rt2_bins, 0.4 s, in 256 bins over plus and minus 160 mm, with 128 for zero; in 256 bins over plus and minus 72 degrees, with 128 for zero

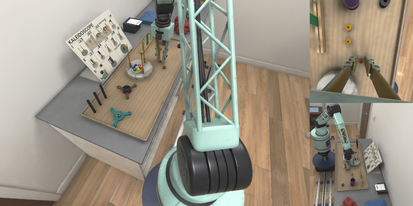R 704 -401 41, 0 0 -100, -90 -43 0, 29. Base. Camera 37 166 718, 46 -35 -82, -61 -79 0

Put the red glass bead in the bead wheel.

0 128 128 126 128 128 128 240 128 128 128
